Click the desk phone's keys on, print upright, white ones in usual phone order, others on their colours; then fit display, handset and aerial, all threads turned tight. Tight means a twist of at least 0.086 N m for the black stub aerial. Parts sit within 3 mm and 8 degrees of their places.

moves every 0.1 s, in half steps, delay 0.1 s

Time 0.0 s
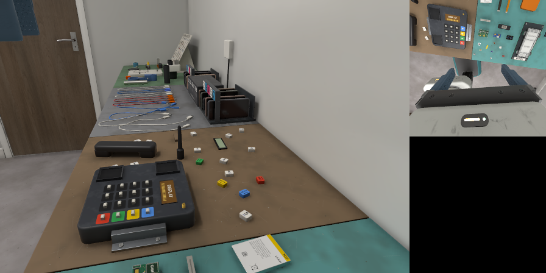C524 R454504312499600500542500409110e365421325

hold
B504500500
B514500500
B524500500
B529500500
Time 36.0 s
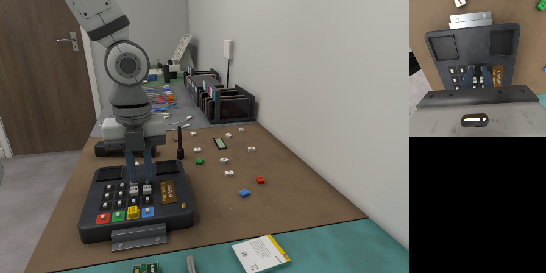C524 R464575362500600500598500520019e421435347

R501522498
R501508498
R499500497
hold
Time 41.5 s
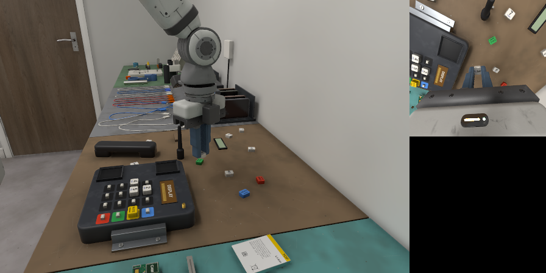C524 R492570377500600500576500565015e432444354

R424502404500538500500
R431504413499538502500
R445506429499538502500
R456510446499536502500
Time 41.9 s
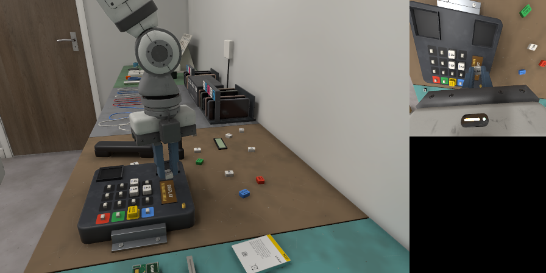C524 R476570357500600501591499540015e423436344

R471512464497528501500
R484510479498516499500
R495506492500506500500
hold
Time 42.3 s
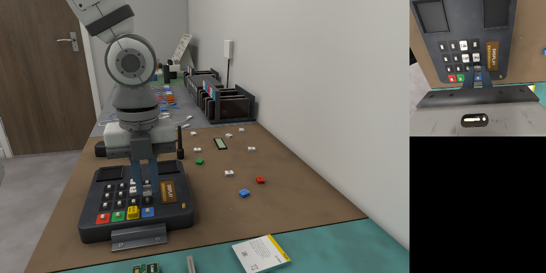C524 R469572348500600500598500521015e422434340

hold
hold
R500506500
R500512500
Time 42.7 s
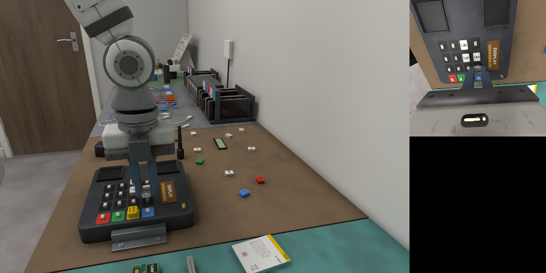C524 R469573348500600500598500520015e422434340

R500512500
R500510500
R500508500
R500508500
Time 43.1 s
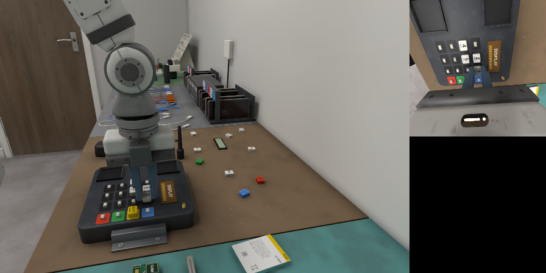C524 R469575348500600500598500520015e424435340

R500506500
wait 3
R500502500500500500510
R500502500500500500504
hold
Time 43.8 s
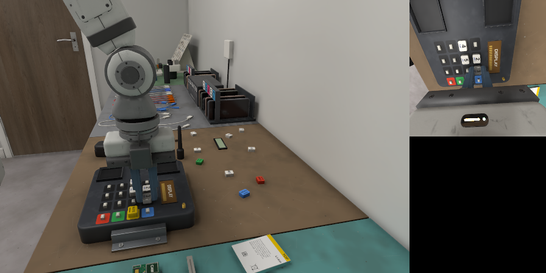C524 R469576348500600500598500520015e425436340

hold
R500494500
R498482499
R506480500
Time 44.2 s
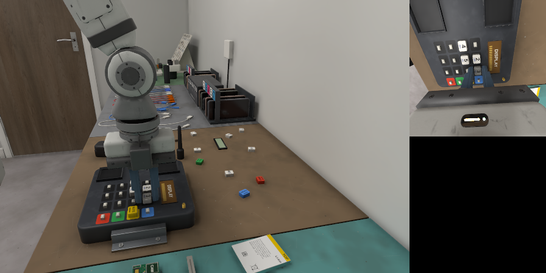C524 R469575348500600500598500520019e423435340

R520490503
R524502504
R514510503
R502518501
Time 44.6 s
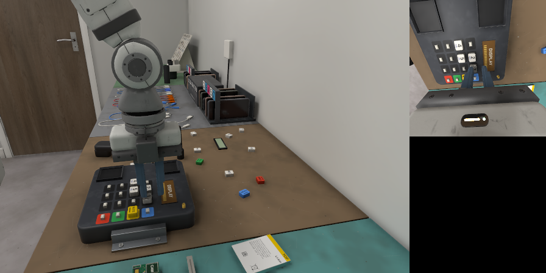C524 R472574348500600500598500520019e425436340

R500526500
R500532500
hold
R500522500
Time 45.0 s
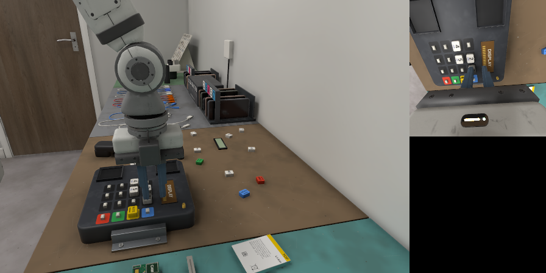C524 R473575348500600500598500520019e426437340

R500508500
R500502500
R500500500
hold
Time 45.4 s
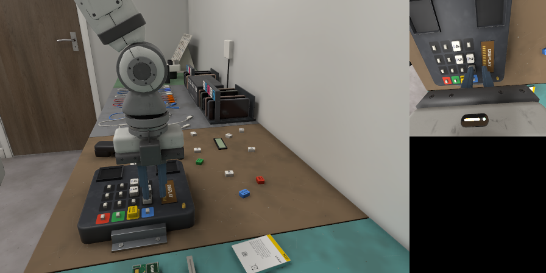C524 R472575348499600500598501520019e425437340

hold
R504490501
R511480504500500500513
R533480510500496500500
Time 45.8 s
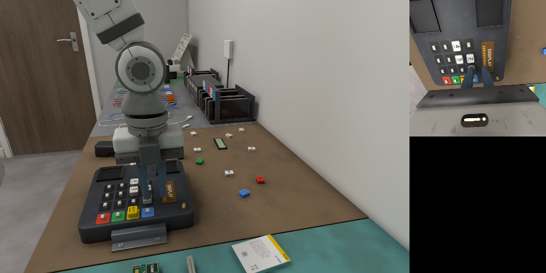C524 R473573349500600500598500520019e424436340

R555486518500490500500
R578492524500484500500
R595494530500482500500
R603498533500482500500
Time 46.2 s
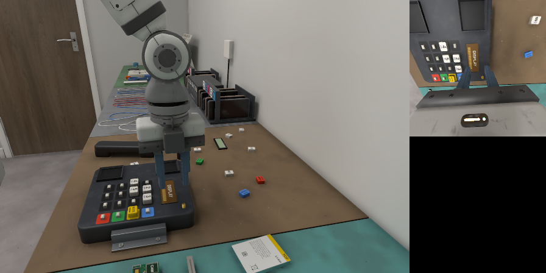C524 R486570353500600500596500528032e431440342

R605504532501480498500
R600512530501480498500
R590520528501482498500
R568528523501482498500
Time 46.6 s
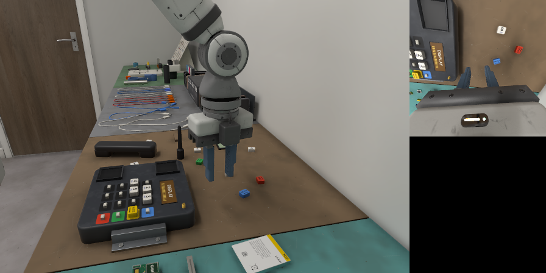C524 R509572360500600500591500542032e443452346

R548534515501482498500
R525530507500486500500
R509522503500492500500
R502510501
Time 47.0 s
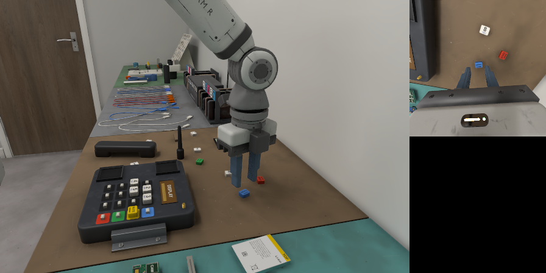C524 R517578363499600500586500552032e449458348

R498504499
hold
hold
R500510500500496500500
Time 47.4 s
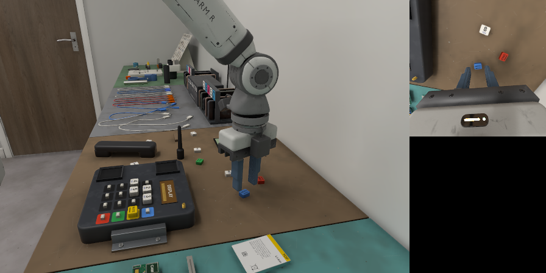C524 R517580363500600500585500553032e450459348

R499524502500494500500
R499528502
R500522500
hold
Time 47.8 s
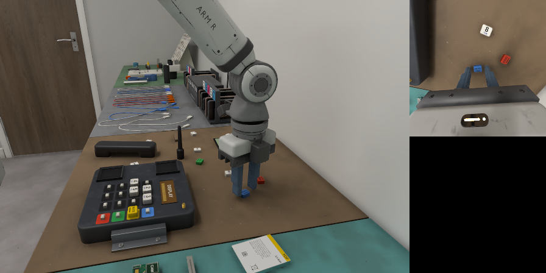C524 R518584363500600500584500555032e451461348

R500502500
R500500500500500500484
hold
hold
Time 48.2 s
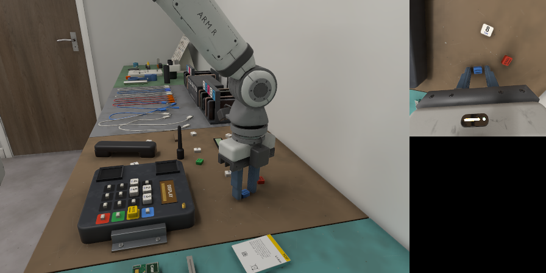C524 R518585363500600500584500555032e452462348

hold
hold
R500500500500500500494
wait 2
R498486499
R496472499501504498500
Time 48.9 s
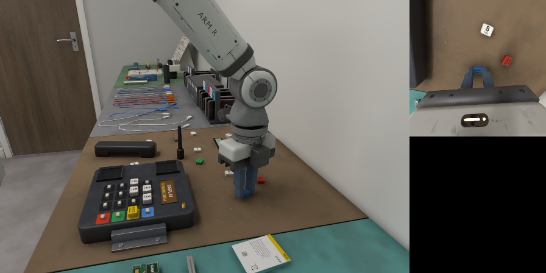C524 R518585363500600500584500555019e451462348

R484452492501530498500
R468442484500560500500
R436444471499584502500
R409456457499598502500
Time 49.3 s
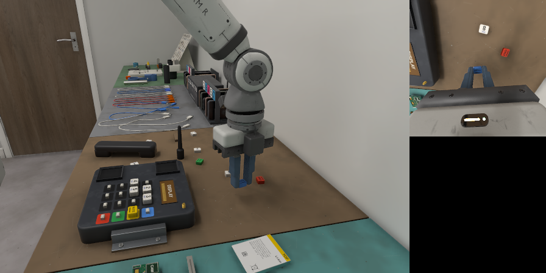C524 R514576361501600500594499535019e446455347

R392472446502602501500
R384488443502604501500
R388500446499604502500
R399504451499604502500
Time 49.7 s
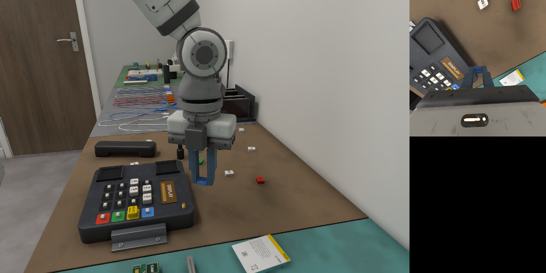C524 R489570349501600500588499453019e428438339

R415506459501606503500
R434508465501600503500
R459512479499574502500
R476512489500544500500
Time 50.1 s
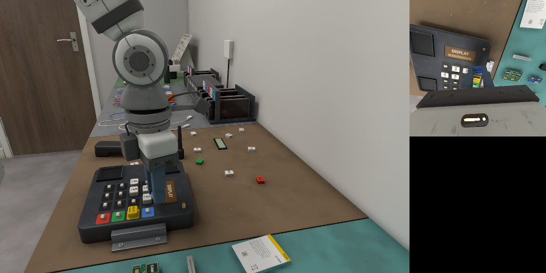C524 R472571341500600500533500406019e422434336

R489508496500520500500
hold
hold
R500500500500500500500
